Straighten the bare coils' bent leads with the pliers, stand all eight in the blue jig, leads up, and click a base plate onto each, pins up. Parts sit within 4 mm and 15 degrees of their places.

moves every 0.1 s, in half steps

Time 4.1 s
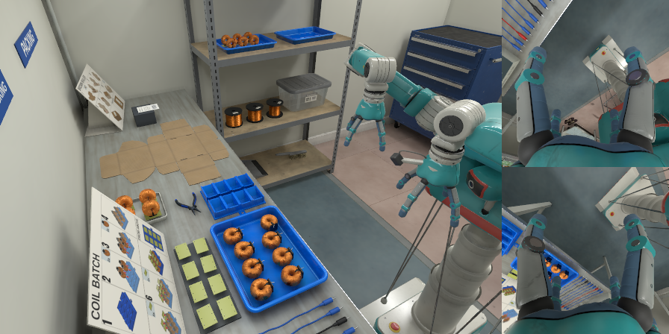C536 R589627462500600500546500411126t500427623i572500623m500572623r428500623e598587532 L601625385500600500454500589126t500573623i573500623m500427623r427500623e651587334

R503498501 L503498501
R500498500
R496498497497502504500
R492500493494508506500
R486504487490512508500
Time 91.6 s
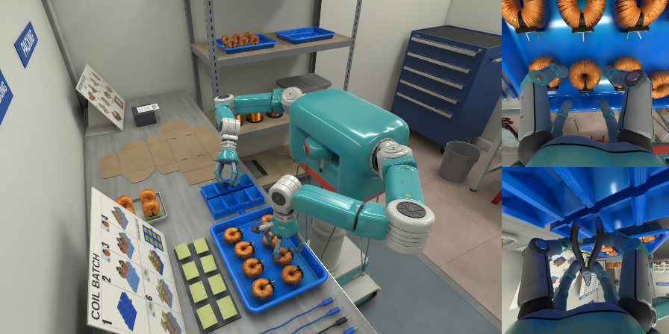C536 R475679472495571429563447443042t500467622i538500623m500522621r481500621e466651581 L521687403500600500408500540068t500541623i540500623m500459623r459500623e585629368

Rt499510497i477512493m490468477r535508470 L502554499
Rt499510497i477512493m490468477r535508470 L501538502
Rt499510497i477512493m490468477r535508470 L501520502
Rt499510497i478512493m490468477r535508470 L501506502
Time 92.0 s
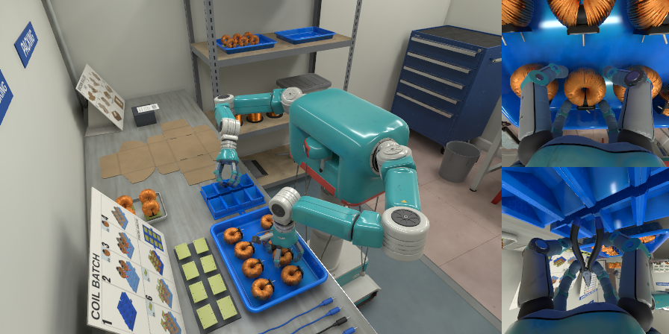C536 R475679472495571429563447443042t500467622i538500623m500522621r481500621e466651581 L521696403500600499408500539068t500541623i540500623m500459623r459500623e584633368

Rt499510497i478512493m490468477r535508470
Rt499510497i478512493m490468477r535508470
Rt499510497i478512493m490468477r535508470
Rt499510497i478512494m490468477r535508470 Lt500495500i495500500m500505500r505500500
Rt499510497i478512494m490468477r535508470
Rt499510497i478512494m490468477r535508470 Lt500495500m500505500r505500500
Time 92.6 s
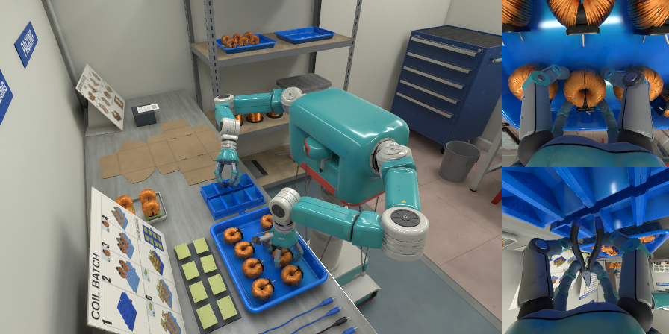C536 R475679472495571429563447443042t500467622i538500623m500522621r481500621e466651581 L521696403500600499408500539061t500537623i538500623m500463623r463500623e584633368

Rt499510497i478512493m490468477r535508470 Lt500495500i501500500m500505500r505500500
Rt499510497i478512493m490468477r535508470 L503498501t500501500i501500500m500505500r505500500
Rt499510497i478512494m490468477r535508470 Lt500499500i499500500m500501500r501500500
Rt499510497i478512494m490468477r535508470 Lt500492498i488500498m500511497r510500498
Rt499510497i478512493m490468477r535508470 Lt500483495i478500494m500521493r520500494
Rt499510497i478512493m490468477r535508470 Lt500479493i472500491m500527490r526500490
Rt499510497i478512493m490468477r535508470
Rt499510497i478513494m490468477r535508470
Rt499510497i478513494m490468477r535508470
Rt499510497i478513493m490468477r535508470
Rt499510497i478513493m490468477r535508470
Rt499510497i478513493m490468477r535508470
Rt499510497i478513494m490468477r535508470 L500482500
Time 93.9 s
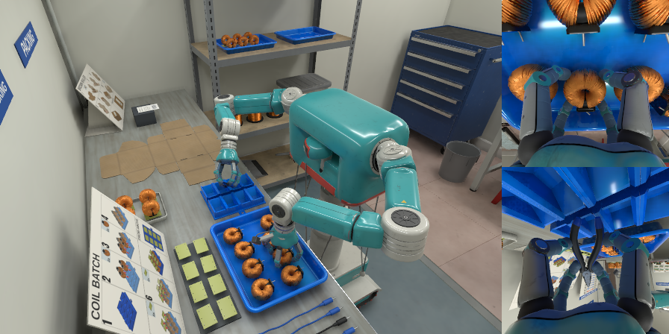C536 R475679472495571429563447443042t500467622i538500623m500522621r481500621e466651581 L522696403500600499408500539056t500535623i536500623m500466623r467500623e584633368

Rt499510497i478513494m490468477r535508470 L500456500
Rt499510497i478513493m490468477r535508470 L492430507502494499500
Rt499510497i478513493m490468477r535508470 L478410519505486497500
Rt499510497i478513493m490468477r535508470 L455418534509472495500
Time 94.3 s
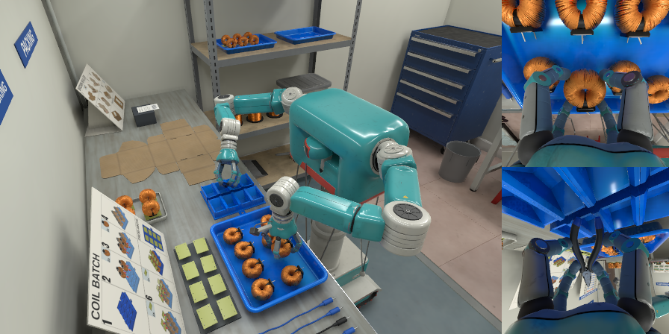C536 R475679472495571429563447443042t500467622i538500623m500522621r481500621e466651581 L519684405501600501406501534056t500535623i536500623m500466623r467500623e582628369

Rt499510497i478513493m490468477r535508470 L432440551512456493500e424480535
Rt499510497i478513493m490468477r535508470 L419460561515446490500e412488547
Rt499510497i478513493m490468477r535508470 L416466563515444490500e414492552
Rt499510497i478513493m490468477r535508470 L416470563515444490500
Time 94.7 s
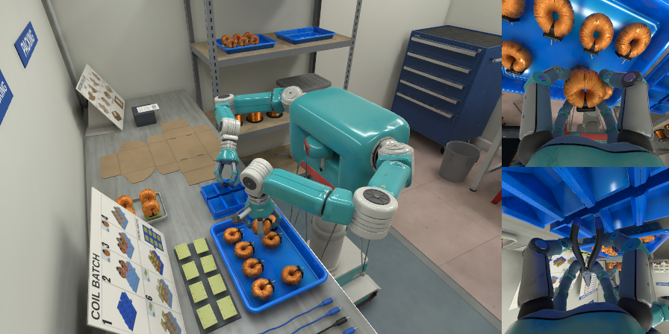C536 R475680472495571429563447443042t500467622i538500623m500522621r481500621e467651581 L503674417506599513400506499056t500535623i536500623m500466623r467500623e565625378

Rt499510497i478513493m490468477r535508470 L416466563515444490500
Rt499510497i478513493m490468477r535508470 L417464564513446491500
Rt499510497i478513493m490468477r535508470 L418468563513446491500
Rt499510497i478513493m490468477r535508470 L425472555514450492500
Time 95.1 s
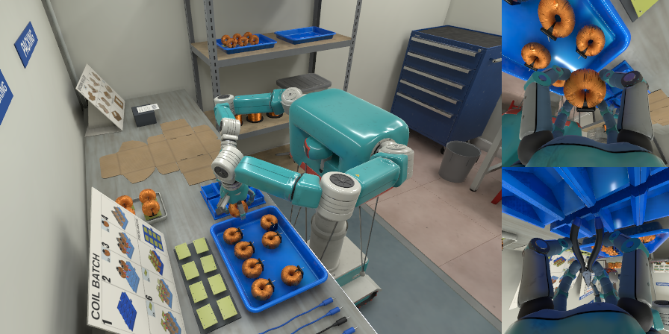C536 R475679472495571429563448443042t500467622i538500623m500522621r481500621e466651581 L485668431506596526410516460056t500535623i536500623m500466623r467500623e550624392

Rt499510497i478513493m490468477r535507470 L437476546512458493500
Rt499510497i478513493m490468477r535507470 L453478535509468495500
Rt499510497i478513493m490468477r535507470 L469484526505478497500
Rt499510497i478513493m490468477r535507470 L484488513504486498500
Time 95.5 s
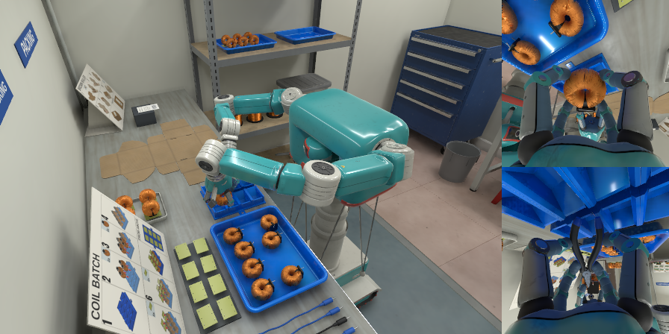C536 R475679472495571429563447443042t500467622i538500623m500522621r481500621e466651581 L474664439503594534423524441056t500535623i536500623m500466623r467500623e542624403

Rt499510497i478514493m490468477r535507470 L496494505
Rt499510497i478514493m490468477r535507470
Rt499510497i478514493m490468477r535507470
Rt499510497i478514494m490468477r535507470
Rt499510497i478514494m490468477r535507470 L502494499
Rt499510497i478514493m490468477r535507470
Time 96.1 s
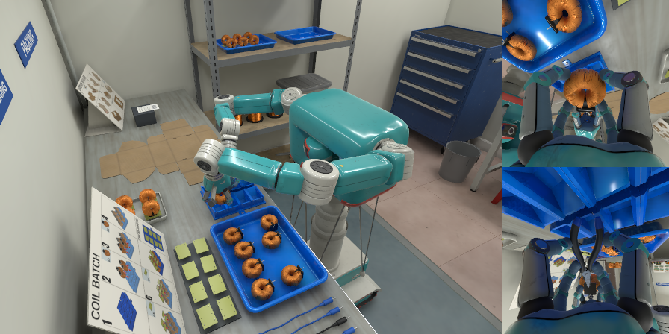C536 R475679472495571429563447443042t500467622i538500623m500522621r481500621e466651581 L473664440503594535425525439056t500535623i536500623m500466623r467500623e541624404

Rt499510497i478514493m490468477r535507470
Rt499510497i478514493m490468477r535507470
Rt499510497i478514494m490468477r535507470
Rt499510497i478514494m490468477r535507470
R501490493499504503500t499510497i478514494m490468477r535507470 Li473501490r525501490
R500478479499512503500t499510497i478514493m490468477r535507470
R499464462501520502500t499510497i478514493m490468477r535507470 Li473501490r525501490
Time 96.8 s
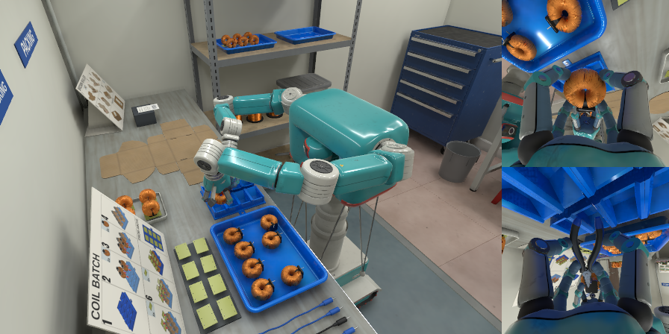C536 R475678470491570429561448441042t500467622i538500623m500522621r481500621e466651578 L473664440502594534425524439056t500535623i536500623m500466623r467500623e541624404

R500456450501524502500t499510497i478514493m490468477r535507470e497528420 Li473501490r525501490
R500456450501522502500t499510497i478514494m490468477r535507470e506558412 Li473501490r525501490
R500464459t499510497i478514494m490468477r535507470e509550426 Li473501490r525501490
R504474470t499510497i478514494m490468477r535507470e508526448 Li473501490r525501490
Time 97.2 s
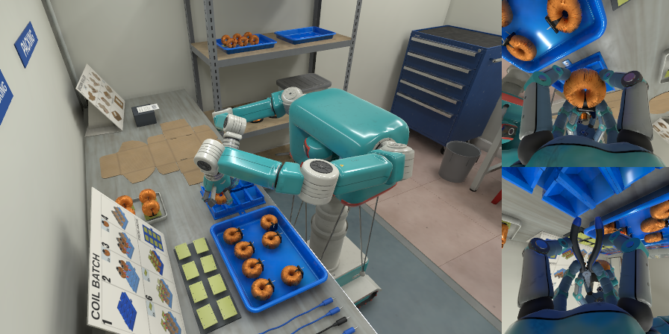C536 R474669459481571432553449432042t500467622i538500623m500522621r481500621e466658561 L473664440503594534425525439056t500535623i536500623m500466623r467500623e541624404

R513486486t499510497i478514493m490468477r535507470e507518471 Li473501490r525501490
R519492497t499510496i478514493m490467475r535507469e507518484 Li473501490r525501490
R521496497t499510497i478514493m491464471r535507470e507520487 Lt500481494i473501490r524501491
R519498497t499510497i478513493m491463471r536507469e506516490 Li472501490r524501491
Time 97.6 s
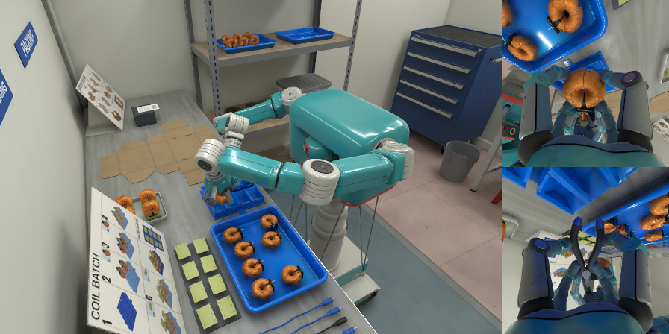C536 R475668458480571432552449431041t500467622i538500622m500522621r481500621e468662557 L473664439503594534424525439055t500534623i537500623m500465623r468500622e542624403

Rt499510497i478513493m491465473r536507469 Li472501490r523501491
Rt499510497i478513493m490469478r536507469 Li472501490r523501492
R512496500t499510497i478513493m490468477r536507469 Li471501490r523501492
Rt499510497i478513493m491467475r536507469 Li471501490m501527490r523501492
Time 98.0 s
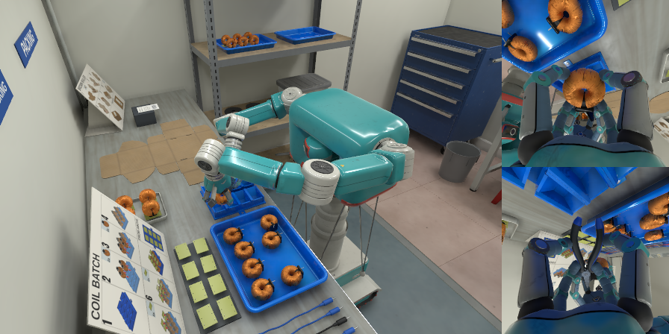C536 R476668458480571432551449431041t500467622i538500622m500522621r481500621e468663556 L473664439503594535424524439055t500534623i537500623m500465623r468500622e542624403

Rt499510497i478513493m491466474r536507469 Li471501490m501527490r523501492
Rt499510497i478513493m491467475r536507469 Li471501489m501527490r523501492
Rt499510497i478513494m490468476r536507469 Li471501489m501527490r523501492
Rt499510497i478513494m490468476r536507469 Li471501489m501527490r523501492
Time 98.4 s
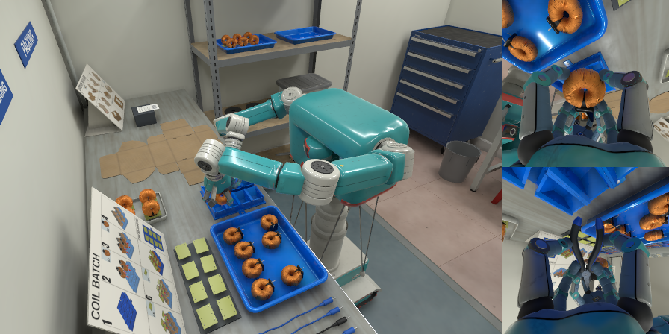C536 R476668458480571432551449431041t500467622i538500622m500522621r481500621e468663556 L473664439503594535424524439055t500534623i537500623m500466623r468500622e542624403

Rt499510497i478513494m490467476r536507469 Li471501489m501527490r523501492
Rt499510497i478513494m490467476r536507469 Li471501489m501527490r523501492
Rt499510497i478513494m490467476r536507469 Li471501489m502527490r523501492
R513496499t499510497i478513494m490467476r536507469 Li471501489m502527490r523501492
R516496500499494503500t499510497i478513494m490467476r536507469e503510496 Li471501489m502527490r523501492
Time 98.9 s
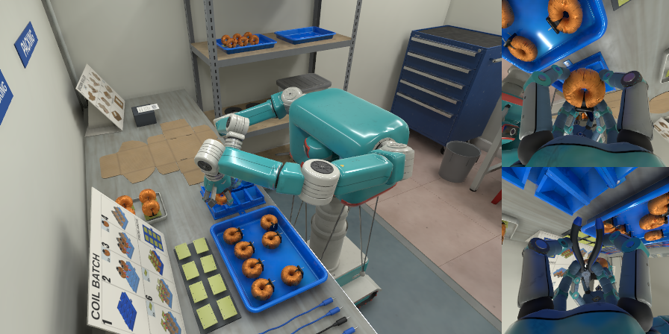C536 R476668458480571432551449431041t500467622i538500622m500522621r481500621e468663556 L473664439503594535424524439055t500534623i537500623m500466623r468500622e542624403

R516496500499492503500t499510497i478513494m490467476r536507469e504514495 Li471501489m502527490r523501492
Rt499510497i478514494m490467476r536507469 Li471501489m502527490r523501492
Rt499510497i478514494m490468477r536507469 Li471501489m502527490r523501492
Rt499510497i478514494m490469478r536507469 Li471501489m502527490r523501492
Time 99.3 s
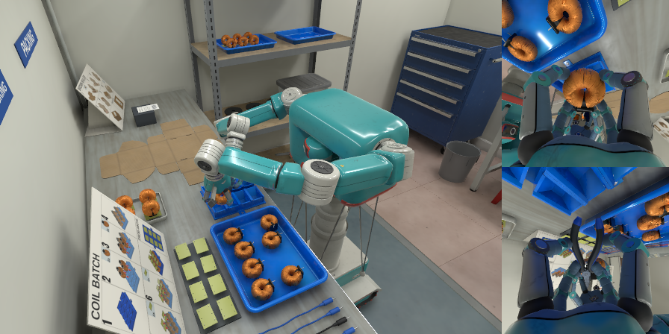C536 R477668458481570432553449432041t500467622i538500622m500522621r481500621e469665555 L473664439503594535424524439055t500534623i537500623m500466623r468500622e542624403

Rt499510497i478514494m490469478r536507469 Li471501489m502527490r523501492
Rt499510497i478514494m490468477r536507469 Li471501489m502527490r523501492
Rt499510497i478514494m490468477r536507469 Li471501489m503527490r523501492
Rt499510497i478514494m490468477r536507469 Li471501489m503527490r523501492
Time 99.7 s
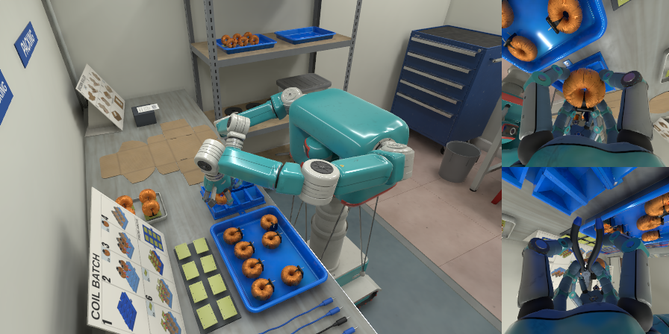C536 R477668458481570432553449432041t500467622i538500622m500522621r481500621e469665555 L473664439503594535424524439055t500534623i537500623m500466623r468500622e542624403

Rt499510497i478514494m490468478r536507469 Li471501489m503527490r523501492
Rt499510497i478514494m490468478r536507469 Li471501489m503527490r523501492
Rt499510497i478514494m490468478r536507469 Li471501489m503527490r522501492
R503496501t499510497i478514494m490468478r536507469 Li471501489m503527490r522501492
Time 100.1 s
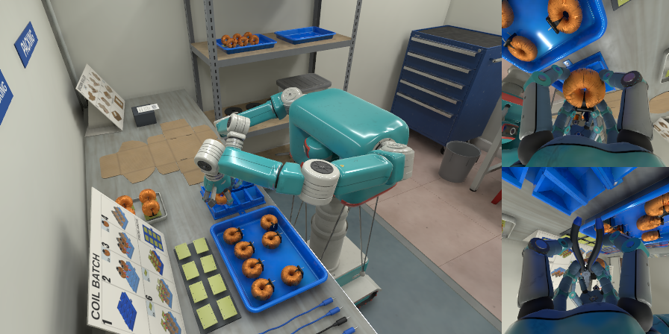C536 R477668458481570432553449432041t500467622i538500622m500522621r481500621e469665555 L473664439503594535424524439055t500534623i537500623m500466623r468500622e542624403

R494496501t499510497i478514494m490468478r536507469e503508501 Li471501489m503527490r522501492
R488496500t499510497i478514494m490469479r536507469e505512497 Li471501489m503526490r523501492
R487498501t499510497i478514494m490469479r536507469e507516496 Li472501489m503526490r523501492
R490496503t499510497i478514494m490469479r536507469e504512500 Li472501489m504526490r523501492
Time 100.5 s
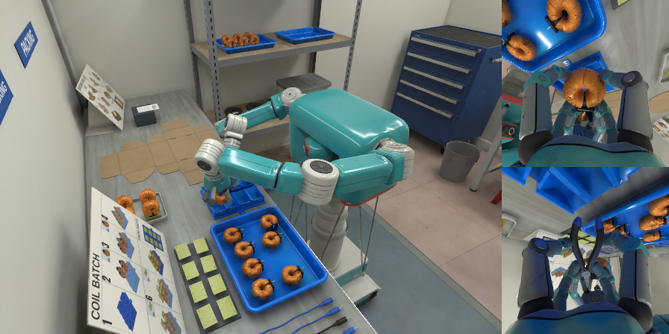C536 R474668458481570431554449433041t500467622i538500622m500522621r481500621e470667555 L473664440502594535425525439055t500535623i537500623m500466623r467500622e541624404

Rt499510497i478514494m490469479r536507469 Li472501490m504526490r523501492
Rt499510497i478514494m490469479r536507469 Li472501490m504526490r523501492
Rt499510497i478514494m490469479r536507469 Li472501490m504526490r523501492
Rt499510497i478514494m490469479r536507469 Li472501490m504526490r523501492
Rt499510497i478514494m490469479r536507469 Li472501490m504526490r523501492
Rt499510497i478514494m490469479r536507469 Li472501490m504526490r523501492
Rt499510497i478514494m490469479r536507469 Li472501490m504526490r523501492
Rt499510497i478514494m490469479r536507469 Li472501490m504526490r523501492
Rt499510497i478514494m490469479r536507469 Li472501489m504526490r523501492
Rt499510497i478514494m490469479r536507469 Li472501489m504526490r523501492
R505492504t499510497i478514494m490469479r536507469 Li472501489m504526490r523501492
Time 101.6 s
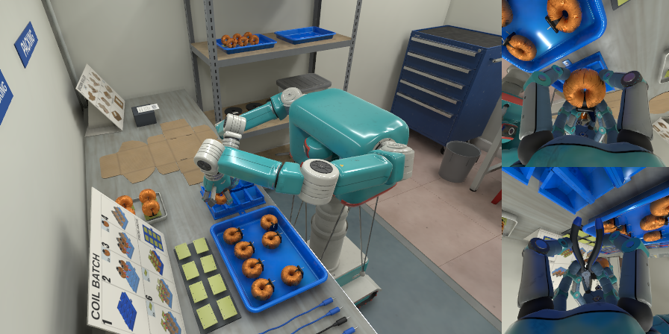C536 R474668459481570431554449433041t500467622i538500622m500522621r481500621e470668555 L473664440502594535425525439055t500535623i536500623m500466623r467500623e541624404

R512484509501502497500t499510497i478514494m490469479r536507468 Li472501489m504526490r523501492
R524484510501504497500t499510497i478514494m490469479r536507468e502502492 Li472501489m504526490r523501492
R537492500t499510497i478514494m490469479r536507468e512520475 Li472501489m504526490r523501492
R534504491t499510497i478514494m490469479r536507468e517528472 Li472501489m504526490r523501492
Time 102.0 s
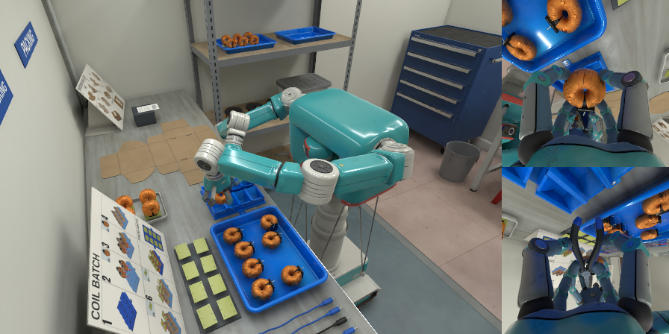C536 R478666460481571432552448432041t500467622i538500622m500522621r481500621e471669553 L473664440502594534425524439055t500535623i536500623m500466623r467500623e541624404

R516512487t499510497i478514494m490469479r536507468e513520482 Li472501489m504526490r523501492
R500510491t499510497i478514494m490469479r536507468 Li472501489m504526490r523501492
R492502498t499510497i478514494m490469479r536506468 Li472501489m504526490r523501492
R492496502t499510497i478514494m490469479r536506468 Li472501489m504526490r523501492
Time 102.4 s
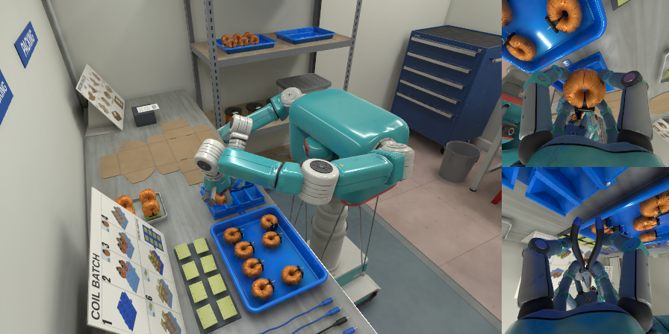C536 R479668458481571432552449432041t500467622i538500622m500522621r481500621e472672550 L473664440502594535425525439055t500535623i536500623m500466623r467500623e541624404

Rt499511497i478514494m490469479r536506468 Li472501489m504526490r523501492
Rt499511497i478514494m490469479r536506468 Li472501489m504526490r523501492
Rt499511497i478514494m490469479r536506468 Li472501489m504526490r523501491
Rt499511497i478514494m490469479r536506468 Li472501489m504526490r523501491
Rt499511497i478514494m490469479r536506468 Li472501489m504526490r523501491
Rt499511497i478514494m490469479r536506468 Li472501489m504526490r523501491
Rt499511497i478514494m490469479r536506468 Li472501489m504526490r523501491
Rt499511497i478514494m490469479r536506468 Li472501489m504526490r523501491
Rt499511497i478514494m490469479r536506468 Li472501489m504526490r523501492
Rt499511496i478514494m490469479r536506468 Li472501489m504526490r523501492
R499496503t499511496i478514494m490469479r536506468 Li472501489m504526490r523501491
R497496504t499511496i478514494m490469479r536506468 Li472501489m504526490r523501491
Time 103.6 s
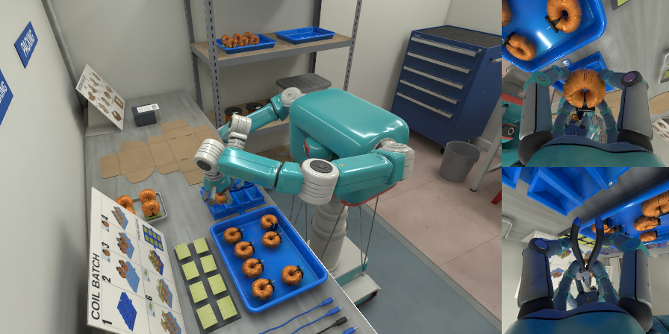C536 R479668458481571432553449432041t500467622i538500622m500522621r481500621e472672551 L473664440502594535425525439055t500535623i536500623m500466623r467500623e541624404

R497496504498502501500t499510497i478514494m490469479r536506468 Li472501489m504526490r523501491
Rt499510497i478514494m490469479r536506468 Li472501490m504526491r523501492
Rt499510497i478514494m490469479r536506468 Li472501490m504526491r523501492
Rt499510497i478514494m490469479r536506468 Li472501490m504526491r523501492
Rt499510497i478514494m490469479r536506468 Li472501489m504526490r523501491
Rt499510497i478514494m490469479r536506468 Li472501489m504526490r523501491
Rt499510497i478514494m490469479r536506468 Li472501489m504526490r523501491
Rt499510497i478514494m490469479r536506468 Li472501489m504526490r523501491
Rt499510497i478514494m490469479r536506468 Li472501489m504526490r523501491
Rt499510497i478514494m490469479r536506468 Li472501490m504526491r523501492
Rt499510497i478514494m490469479r536506468 Li472501490m504526491r523501492
Rt499510497i478514494m490469479r536506468 Li472501489m504526490r523501491
R496496502t499510497i478514494m490469479r536506468 Li472501489m504526490r523501491
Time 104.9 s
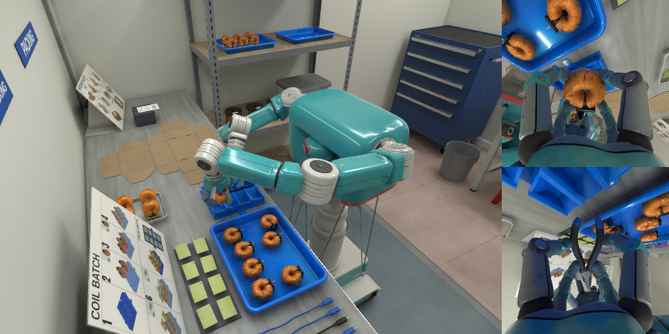C536 R478668458481570431553449433041t500467622i538500622m500522621r481500621e472672551 L473664440502594535425525438055t500535623i536500622m500466623r467500623e541624404

R495496503t499510497i478514494m490469479r536506468 Li472501489m504526490r523501491
Rt499510497i478514494m490469479r536506468 Li472501490m504526491r523502492
Rt499510497i478514494m490469479r536506468 Li472501490m504526491r523502492
Rt499510497i478514494m490469479r536506468 Li472501490m504526491r523502492
Rt499510497i478514494m490469479r536506468 Li472502490m504526491r524502492
Rt499510497i478514494m490469479r536506468 Li472502490m504526491r524502492
Rt499510497i478514494m490469479r536506468 Li472502489m504526490r524502491
Rt499510497i478514494m490469479r536506468 Li472502489m504526490r524502491
Rt499511497i478514494m490469479r536506468 Li472502489m504526490r524502491
Rt499511497i478514494m490469479r536506468 Li472502490m504526491r524502491
Rt499511497i478514494m490469479r536506468 Li472502490m504525491r524502491
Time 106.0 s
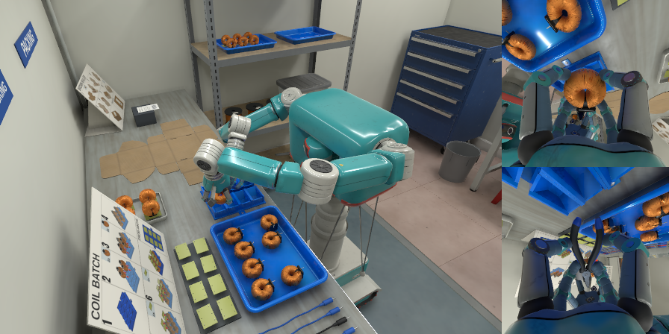C536 R478668458481570431553449433041t500467622i538500622m500522621r481500621e472672551 L472664440502594535425525438055t500535623i536500622m500466623r467500623e541624404

R497494504501504497500t499511497i479514494m490469479r536506468 Li472502490m504526491r524502491
R495494503t499511497i479514494m490469479r536506468 Li472502490m504526491r524502491
R493496504t499511497i479514494m490469479r536506468 Li472502490m504526491r524502491
R495496503t499511497i479514494m490469479r536506468 Li472502490m504525491r524502491
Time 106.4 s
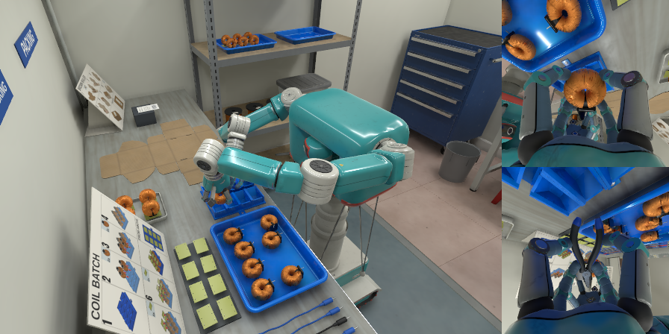C536 R477668458481571432553449432041t500467622i538500622m500522621r481500621e472671551 L472664440502594535425525438055t500535623i536500622m500466623r467500623e541624404

Rt499511497i479514494m490469479r536506468 Li472502490m504525491r524502491
Rt499511497i479514494m490469479r536506468 Li473502490m504525491r524502491
Rt499511497i479514494m490469479r536506468 Li473502490m504525491r524502491
Rt499511496i479514494m490469479r536506467 Li473502490m504525491r524502491
Rt499511496i479514494m490469479r536506467 Li473502490m504525491r524502491
Rt499511496i479514494m490469479r536506467 Li473502490m504525491r524502491
Rt499511497i478514494m490469479r536506468 Li473502490m504525491r524502491
Rt499511497i478514494m490469479r536506468 Li473502490m504525491r524502491
Rt499511497i478514494m490469479r536506468 Li473502490m504525491r524502491
Rt499511497i479514494m490469479r536506468 Li473502490m504525491r524502491
R495496503t499511497i479514494m490469479r536506468 Li473502490m504525491r524502491
Rt499511497i479514494m490469479r536506468 Li473502490m504525491r524502491
Rt499511496i479514494m490469479r536506467 Li473502490m504525491r524502491
Rt499511496i479514494m490469479r536506467 Li473502490m504525491r524502491
Rt499511496i479514494m490469479r536506467 Li473502490m504525491r524502491
Rt499511497i479514494m490469479r536506467 Li473502490m504525491r524502491
Rt499511497i479514494m490469479r536506467 Li473502490m504525491r524502491
Rt499511497i479514494m490469479r536506467 Li473502490m504525491r524502491
Rt499511497i479514494m490469479r536506467 Li473502490m504525491r524502491
Rt499511497i479514494m490469479r536506467 Li473502490m504525491r524502491
Rt499511497i479514494m490469479r536506467 Li473502490m504525491r524502490
Rt499511497i479514494m490469479r536506467 Li473502490m504525491r524503490
R495496503499502498500t499511496i479514494m490469479r536506467 Li473502490m504525491r524503490
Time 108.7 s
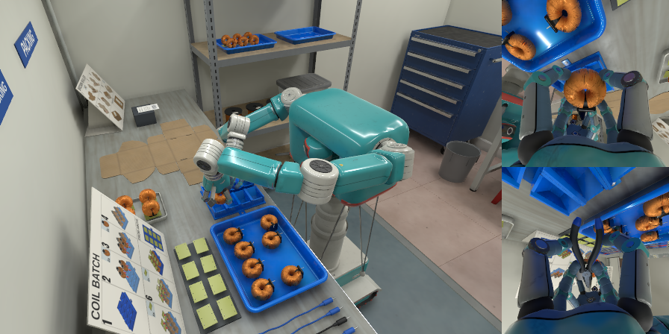C536 R477668458481571432553449432041t500467622i538500622m500522621r481500621e472672551 L472664440502594535425525438055t500535623i536500622m500466623r467500623e541624404

R493494504498496496500t499511496i479514494m490469479r536506467 Li473503490m504525491r524503490
R489494506497492495500t499511496i479514494m490469479r536506467 Li473503490m504525491r524503491
R489496506499490494500t499511497i479514494m490469479r536506467 Li473503490m504525491r524503491
R491496505499492494500t499511497i479514494m490469479r536506467 Li473503490m504525491r524503490
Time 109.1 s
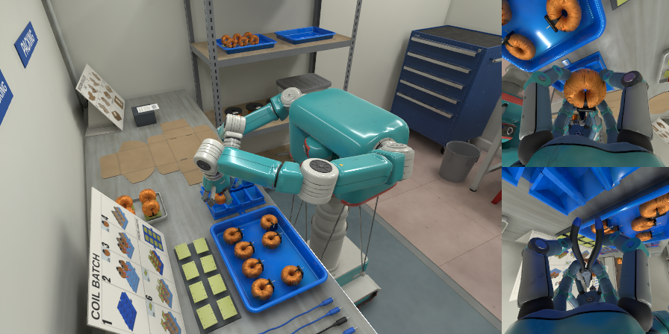C536 R477668458488571430556447437041t500467621i538500622m500522621r481500621e472672553 L472664440502594535425525438055t500535623i536500622m500466623r467500623e541624404

R490494503499494494500t499511497i479514494m490469479r536506468 Li473503490m504525491r524503490
R492494502500496496500t499511497i479514494m490469479r536506468 Li473503490m504525491r524503490
Rt499511497i479514494m490469479r536506468 Li473503490m504525491r525503490
Rt499511497i479514494m490469479r536506468 Li473503490m504525491r525503490
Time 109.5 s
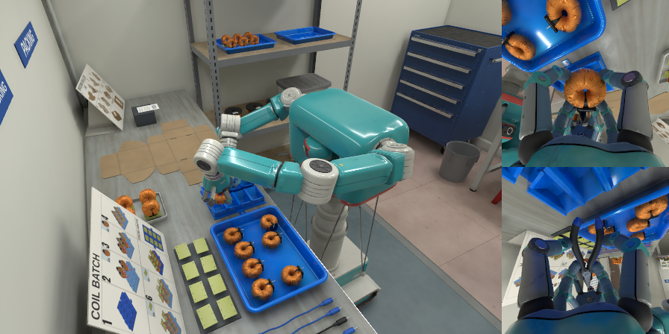C536 R476668458493571430558446439041t500467622i538500622m500522621r481500621e472672554 L472664440502594535425525438055t500535623i536500622m500466623r466500623e541624404

Rt499511497i479514494m490469479r536506468 Li473503490m504525491r525503490
Rt499511496i479514494m490469478r536506467 Li473503490m503525491r525503490
Rt499511496i479514494m490469478r536506467 Li473503490m503525491r525503490
Rt499511496i479514494m490469478r536506467 Li473503490m503525491r525503490
Rt499511497i479514494m490469478r536506467 Li473503490m503525491r525503490
Rt499510497i479514494m490469478r536506467 Li473503490m503525491r525503490
Rt499510497i479514494m490469478r536506467 Li473503490m503525491r525503490
Rt499511497i479514494m490469478r536506467 Li473503490m503525491r525503490
R501498506t499511497i479514494m490469478r536506467 Li473503490m503525491r525503490
R509504513t499511497i479514494m490469478r536506467 Li473503490m503525491r525503490
R513516527t499511497i479514494m490469478r536506467 Lt500480493i473503490m503525491r525503490
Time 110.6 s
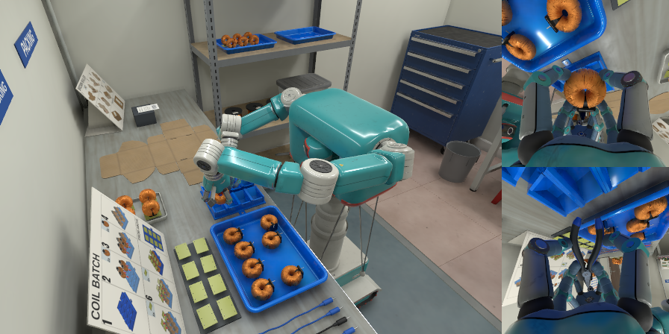C536 R477669459493571430558446439041t500468622i538500622m500522621r481500621e472673555 L473664440503594535425525438055t500535623i536500622m500466623r467500623e541624404

R508530544t499510497i478514494m490469479r536506468 Li473503490m503525491r524503491
R501536552497500499500t499510497i478514494m490469479r536506468 L511498494497508504500i473503490m503525491r524503491
R496536550497498499500t499511497i478514494m490469479r536506468 L527504483496518505500i473503490m503525491r524503491
R496528539t499511497i478514494m490469478r536506467 L548510467492530507500i473503490m503525491r524503490
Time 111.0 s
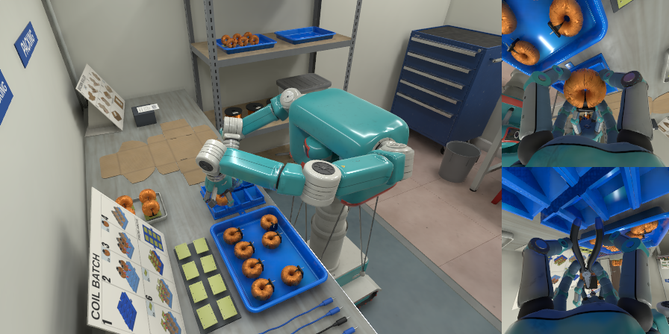C536 R477676469493570429557445440041t500467622i538500622m500522621r481500621e475679566 L475665438503594533421522443055t500535623i536500622m500466623r467500623e543624401

R497518524t499511497i478514494m490469478r536506467 L564514455489540509500i473503490m503525491r524503490
R499510514t499511497i478514494m490469479r536506468 L576518447487548509500i473503490m503525491r524503490
Rt499511497i478514494m490469479r536506468 L579522445487550509500i473503491m503525491r524503491
Rt499511497i478514494m490469479r536506468 L580520447487550509500i473503491m503525491r524503491
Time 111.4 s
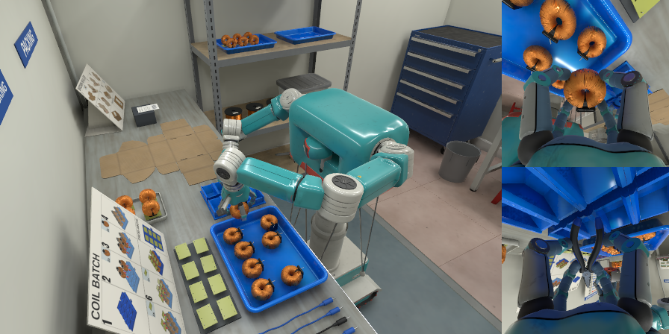C536 R476680473494570429558445440041t500468622i538500622m500522621r481500621e476681571 L490670427506597522405512470055t500535623i536500622m500466623r467500623e554625387

Rt499511496i478514494m490469478r536506467 L580520447485552510500i473503490m503525491r524503491
Rt499511496i478514494m490469478r536506467 L582520446484552509500i473503490m503525491r524503491
Rt499511496i478514494m490469478r536506467 L581520444486550508500i473503490m503525491r524503491
Rt499510497i478514494m490469479r536506468 L579522445487550509500i473503490m503525491r524503491
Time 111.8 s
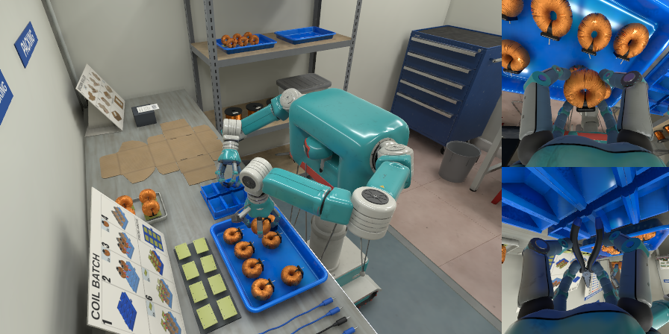C536 R476680473494570429558445440041t500468622i538500622m500522621r481500621e476681571 L507676414505599509400504507055t500535623i536500623m500466623r467500623e569626376

Rt499510497i478514494m490469479r536506468 L580524447487550509500i473503490m503525491r524504491
Rt499510497i478514494m490469479r536506468 L569534455488544507500i473503490m503525491r524504491
Rt499510497i478514494m490469479r536506468 L549552468491530505500i473503490m503525491r524504491
Rt499510497i478514494m490469478r536506467 L527562483495516503500i473503490m503525491r524504491
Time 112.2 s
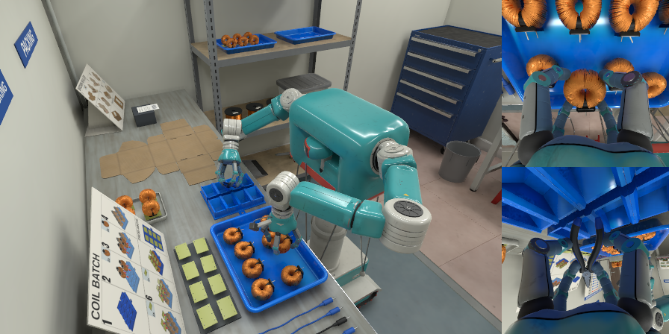C536 R476680473494570429558445440041t500468622i538500622m500522621r481500621e476681571 L521685404500600500407500537055t500535623i536500623m500466623r467500623e584628368

R501496502t499510497i478514494m490469478r536506467 L511558494498506501500i473503490m503525491r524504491
Rt499510497i478514494m490469479r536506468 L503542501i473503490m503525491r524504491
Rt499510497i478514494m490469479r536506468 L501526502i473504490m503525491r524504491
Rt499510497i478514494m490469479r536506468 L501512502i473504490m503525491r524504491
